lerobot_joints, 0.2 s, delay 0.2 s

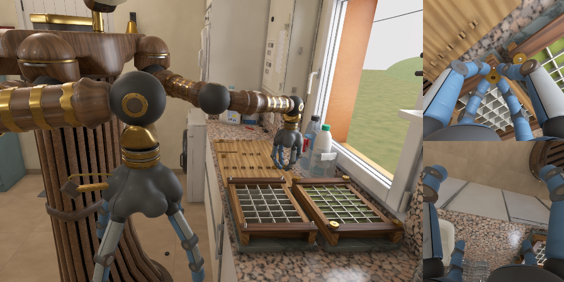R joints 74 95 -82 106 98 -96 -57, 615 -469 322, 0 0 -100, 0 100 0, 195, tips 0 -110 179, 109 0 179, 0 109 179, -109 0 179. L joints -31 90 99 98 -88 -81 151, 692 405 155, 1 1 -100, 78 62 1, 23, tips 0 21 178, 22 0 178, 0 -22 178, -21 0 178. Torso joints 430. Base. Camera 894 -789 697, -41 84 -35, 89 45 4
{"right_j1.pos": 73.8, "right_j2.pos": 95.5, "right_j3.pos": -81.6, "right_j4.pos": 106.2, "right_j5.pos": 97.5, "right_j6.pos": -96.4, "right_j7.pos": -56.8, "right_grip.pos": 100, "right_thumb_x.pos": 0.0, "right_thumb_y.pos": -109.6, "right_thumb_z.pos": 178.9, "right_index_x.pos": 109.4, "right_index_y.pos": 0.0, "right_index_z.pos": 179.0, "right_middle_x.pos": 0.0, "right_middle_y.pos": 109.4, "right_middle_z.pos": 179.0, "right_ring_x.pos": -109.4, "right_ring_y.pos": 0.0, "right_ring_z.pos": 179.0, "left_j1.pos": -30.8, "left_j2.pos": 90.1, "left_j3.pos": 98.7, "left_j4.pos": 97.6, "left_j5.pos": -88.4, "left_j6.pos": -80.9, "left_j7.pos": 151.4, "left_grip.pos": 12, "left_thumb_x.pos": 0.0, "left_thumb_y.pos": 21.0, "left_thumb_z.pos": 178.3, "left_index_x.pos": 21.7, "left_index_y.pos": 0.3, "left_index_z.pos": 178.5, "left_middle_x.pos": 0.2, "left_middle_y.pos": -21.5, "left_middle_z.pos": 177.9, "left_ring_x.pos": -20.6, "left_ring_y.pos": -0.3, "left_ring_z.pos": 178.3, "t1.pos": 429.9, "forward.pos": 0.0, "left.pos": 0.0, "turn_left.pos": 0.0}

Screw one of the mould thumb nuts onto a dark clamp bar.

{"right_j1.pos": 73.7, "right_j2.pos": 95.8, "right_j3.pos": -81.3, "right_j4.pos": 106.0, "right_j5.pos": 97.8, "right_j6.pos": -96.6, "right_j7.pos": -56.7, "right_grip.pos": 100, "right_thumb_x.pos": 0.0, "right_thumb_y.pos": -109.6, "right_thumb_z.pos": 178.9, "right_index_x.pos": 109.4, "right_index_y.pos": 0.0, "right_index_z.pos": 179.0, "right_middle_x.pos": 0.0, "right_middle_y.pos": 109.4, "right_middle_z.pos": 179.0, "right_ring_x.pos": -109.4, "right_ring_y.pos": 0.0, "right_ring_z.pos": 179.0, "left_j1.pos": -33.1, "left_j2.pos": 90.1, "left_j3.pos": 99.3, "left_j4.pos": 98.5, "left_j5.pos": -88.5, "left_j6.pos": -80.8, "left_j7.pos": 159.5, "left_grip.pos": 4, "left_thumb_x.pos": 0.0, "left_thumb_y.pos": 13.1, "left_thumb_z.pos": 174.2, "left_index_x.pos": 8.8, "left_index_y.pos": 0.1, "left_index_z.pos": 171.6, "left_middle_x.pos": -0.2, "left_middle_y.pos": -9.7, "left_middle_z.pos": 172.0, "left_ring_x.pos": -8.6, "left_ring_y.pos": 0.7, "left_ring_z.pos": 172.3, "t1.pos": 427.0, "forward.pos": 0.0, "left.pos": 0.0, "turn_left.pos": 0.0}
